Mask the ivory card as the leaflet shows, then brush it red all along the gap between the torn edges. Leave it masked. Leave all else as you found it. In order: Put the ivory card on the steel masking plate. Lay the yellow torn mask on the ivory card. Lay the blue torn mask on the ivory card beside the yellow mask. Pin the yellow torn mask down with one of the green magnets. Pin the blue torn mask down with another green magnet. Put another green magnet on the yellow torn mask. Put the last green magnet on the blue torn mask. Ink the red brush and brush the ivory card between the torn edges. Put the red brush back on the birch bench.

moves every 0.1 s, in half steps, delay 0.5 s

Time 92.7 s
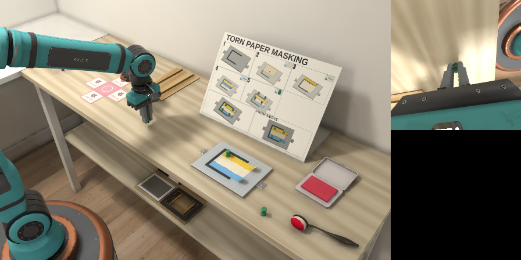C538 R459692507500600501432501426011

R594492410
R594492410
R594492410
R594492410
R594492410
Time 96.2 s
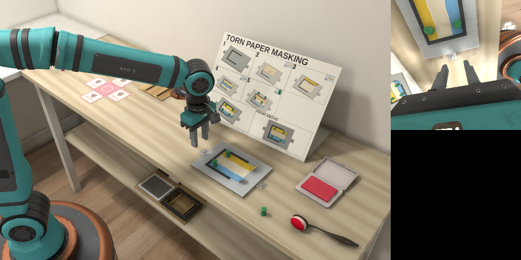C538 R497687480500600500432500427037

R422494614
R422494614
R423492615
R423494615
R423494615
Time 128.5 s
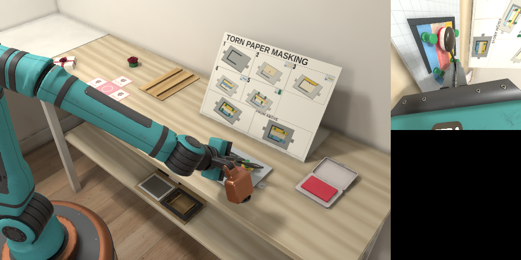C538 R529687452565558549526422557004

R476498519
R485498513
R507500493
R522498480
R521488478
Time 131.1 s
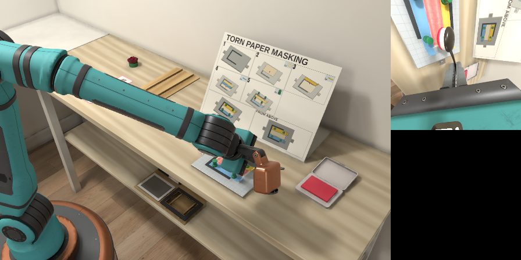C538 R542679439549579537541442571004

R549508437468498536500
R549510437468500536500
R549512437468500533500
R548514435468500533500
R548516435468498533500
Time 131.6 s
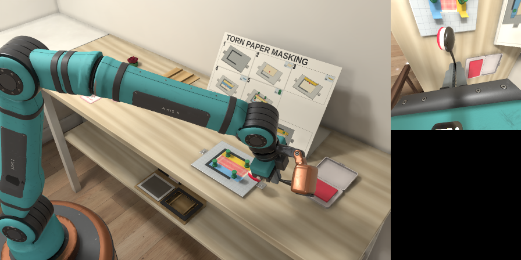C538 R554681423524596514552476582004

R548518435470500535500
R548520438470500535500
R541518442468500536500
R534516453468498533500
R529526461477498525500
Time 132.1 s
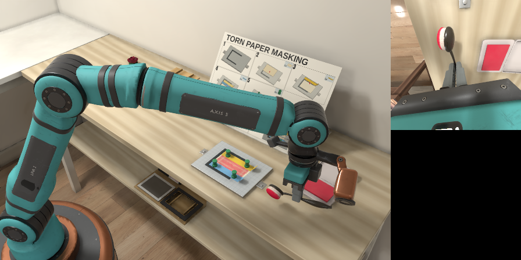C538 R566684409498599490554510584004

R523534470488498513500
R515534478
R507522490499500501500
R500514500
R497510503
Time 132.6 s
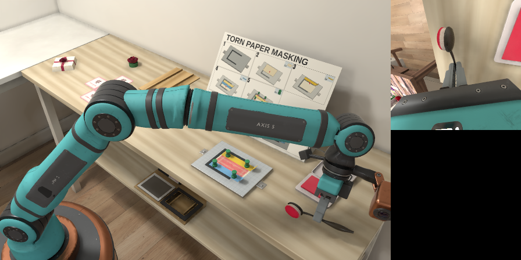C538 R574688397475592470548539579004

hold
R497500500
hold
hold
R497496500500500500518
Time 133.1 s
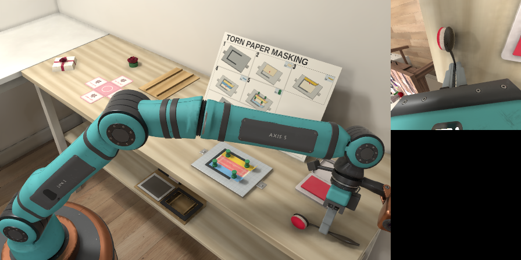C538 R577695394471590467546544578004

hold
hold
hold
hold
hold
R502486504500500500538
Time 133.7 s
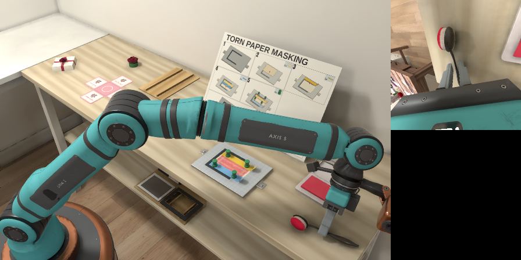C538 R577695394471590467546544578022

R507466513
R513436518500500500540
R516408521501500499540
R512396517501500499540
R504400510500500500521
R500426503
R497458500
hold
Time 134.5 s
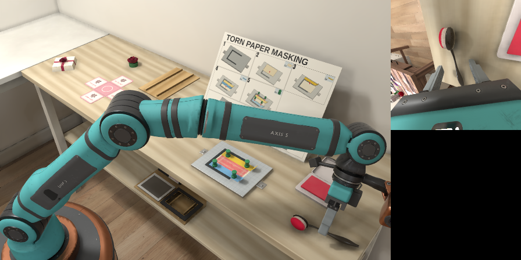C538 R579689396471590467546544578079

hold
hold
hold
hold
hold
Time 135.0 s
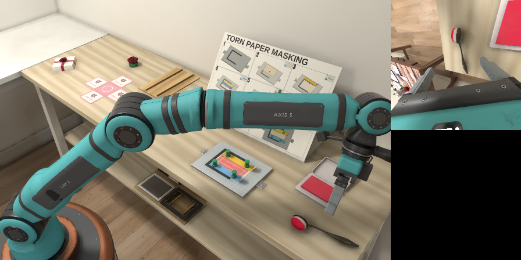C538 R581673398471590467546543578110

hold
hold
hold
hold
hold
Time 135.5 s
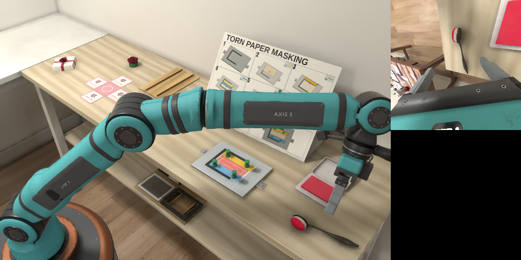C538 R580673398471590467546543578110

hold
hold
hold
hold
hold
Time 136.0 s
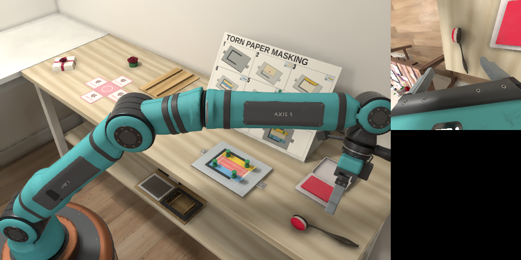C538 R580673398471590467546543578110

done
